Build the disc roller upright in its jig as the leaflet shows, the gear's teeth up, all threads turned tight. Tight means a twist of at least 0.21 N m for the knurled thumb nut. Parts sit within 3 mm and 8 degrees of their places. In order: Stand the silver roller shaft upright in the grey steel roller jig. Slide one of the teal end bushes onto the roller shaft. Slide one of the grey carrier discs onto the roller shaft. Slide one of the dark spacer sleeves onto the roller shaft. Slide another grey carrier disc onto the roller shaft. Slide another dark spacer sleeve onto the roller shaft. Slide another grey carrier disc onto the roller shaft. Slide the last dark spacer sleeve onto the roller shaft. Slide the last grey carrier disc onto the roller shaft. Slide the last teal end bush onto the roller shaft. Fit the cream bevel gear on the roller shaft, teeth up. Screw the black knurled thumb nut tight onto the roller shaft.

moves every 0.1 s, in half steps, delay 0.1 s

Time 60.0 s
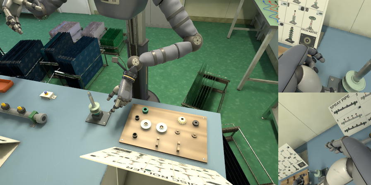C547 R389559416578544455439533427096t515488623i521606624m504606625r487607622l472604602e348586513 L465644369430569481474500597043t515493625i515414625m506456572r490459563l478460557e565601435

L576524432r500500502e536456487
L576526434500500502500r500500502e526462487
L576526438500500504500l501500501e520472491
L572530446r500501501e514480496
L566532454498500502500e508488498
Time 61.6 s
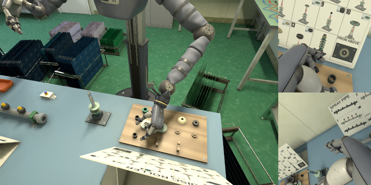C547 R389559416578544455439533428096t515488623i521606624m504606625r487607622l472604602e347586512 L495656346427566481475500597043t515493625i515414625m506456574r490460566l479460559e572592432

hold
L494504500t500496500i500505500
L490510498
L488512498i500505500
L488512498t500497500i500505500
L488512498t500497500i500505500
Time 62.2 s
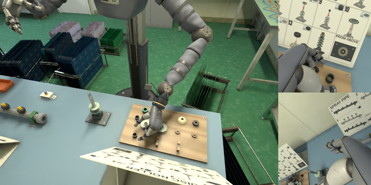C547 R389559416578544455439533428096t515488623i521606624m504606625r487607622l472604602e347586512 L492659345427566481475500597035t515488625i515421625m506456574r490460566l479460559e570594432

L488512498t500497500i500505500
L490514498t500497500i500505500
L492516500t500496500i500505500
L494516500t500496500i500506500
L494516498t500495500i500506500
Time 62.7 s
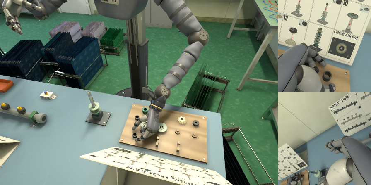C547 R389559416578544455439533428096t515488623i521606624m504606625r487607622l472604602e348586512 L490663345427566481475500597027t515484625i515428626m506456574r490460566l479460559e566598432

Lt500495500i500506500
L500502500t500495500i500506500
Lt500495500i500506500
Lt500495500i500506500
Lt500495500i501506500
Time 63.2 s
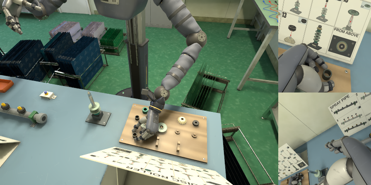C547 R389559416578544455439533428096t515488623i521606624m504606625r487607622l472604602e348586512 L490664344427566481475500597015t515476625i515437626m506456574r490460566l479460559e565599432

Lt500494500i501506500
Lt500494500i501506500
Lt500496499i500504499
Lt501490497i502511496m500500498r500500498l500500499
Lt502484495i503516493m500500497r500500497l500500497
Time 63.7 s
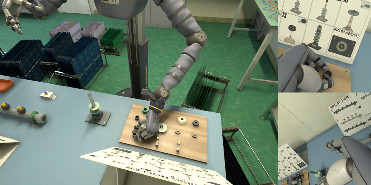C547 R389559416578544455439533428096t515488623i521606624m504606625r487607622l472604602e348586512 L490664344427566481475500597010t515473625i516441626m506456574r490460565l479460559e565599432

Lt502482494i503517493m500500497
Lt501481495i502517494m500500497r500500497
Li502517494m500500497r500500497l501499498
Lm500500497l501499498
L500496500t502483495i503518493m500500497r500500497l501499498
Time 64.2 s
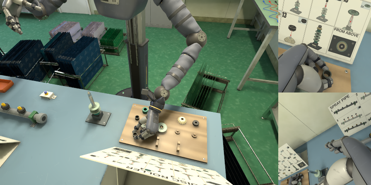C547 R389559416578544455439533428096t515488623i521606624m504606625r487607622l472604602e348586512 L490664344427566481475500597008t515472624i516442626m507456569r490460561l479460555e565599432

L500482500m500500497l500500498
L498464500m500500497r500499497l500500498
L494442504
L484428511m500500497l500499498
L465422521e523460485
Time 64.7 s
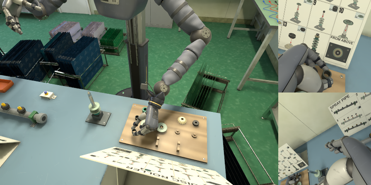C547 R389559416578544455439533427096t515488623i521606624m504606625r487607622l472604602e348586512 L487650346428566481475500597008t515472624i516442626m507456564r490459557l479459552e570592430

L447422532m500499498r499499499e513468482
L439422536
L437422538
L437422538500502502500r500499499
L437424538
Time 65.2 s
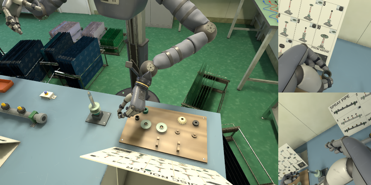C547 R389559416578544455439533427096t515488623i521606624m504606625r487607622l472604602e348586513 L470628356427566481475500597008t515472624i516442626m507455563r490458556l478458551e571587426

L437426538e475506477
L435432540e467514475
L437448538e457528481
L439468538e450536484
L439484536e444540488
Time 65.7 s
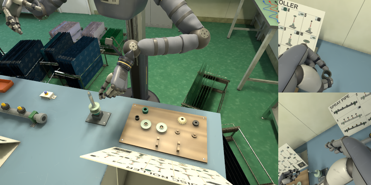C547 R389559416578544455439533428096t515488623i521606624m504606625r487607622l472604602e348586512 L455615366427566481475500597008t515472624i516442626m507455563r490458556l478458551e561593421

L439494536e440544494
L445502534e444540500
L453508528e454532503
L473506515
hold
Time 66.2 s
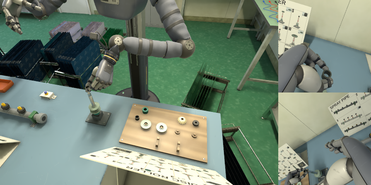C547 R389559416578544455439533428096t515488623i521606624m504606625r487607622l472604602e347586512 L441615373427566481475500597008t515472624i516442626m507455563r490458556l478458551e548602420

hold
L502500500
hold
Lt503482495r500499500
L498508500
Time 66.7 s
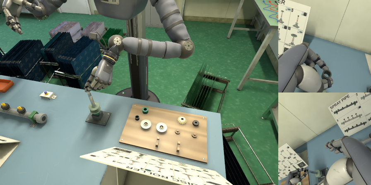C547 R389559416578544455439533428096t515488623i521606624m504606625r487607622l472604602e348586512 L442615373427566482476500597008t515472624i516442626m507455563r490458556l478458551e548602420

L498522500
L498532500
L500534498
L500540500
L500546502
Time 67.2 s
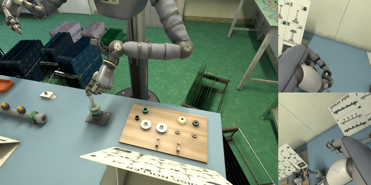C547 R389559416578544455439533428096t515488623i521606624m504606625r487607622l472604602e348586512 L441623373427566482476500597008t516472624i516442626m507455563r490457556l478458551e548605424

L500558500e501510516
L500572500e499514518
L502570500e495516522
L502552500e495514518
L500530502
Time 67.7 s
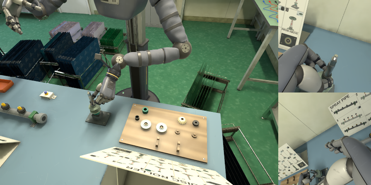C547 R389559416578544455439533428096t515488623i521606624m504606625r487607622l472604602e348586513 L441641373427566482476500597008t516472624i516442626m507455563r490457556l478458551e548609429

L500514502
hold
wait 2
Lt501491498i502509497
L500500500500498500500t499500500i500501500
Lt500502500i500499500
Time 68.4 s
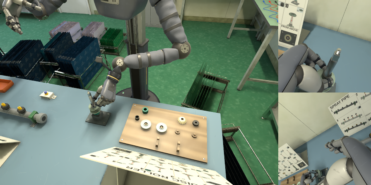C547 R389559416578544455439533428096t515488623i521606624m504606625r487607622l472604602e348586512 L442642373427566481475500597009t515472625i516441626m507455563r490457556l478458551e548609429

L502498502500498500500t500503500i499497500
L524490507500494500500t500503500i499497500
L552480514500488500500t500507500i499489499m500500502r500501502l500501501
L572478512500484498500t500514500i500482499m500502506r500502504l501503503
L580484507500484498500t500520500i500477500m500501504r500501503l500502505e558470516
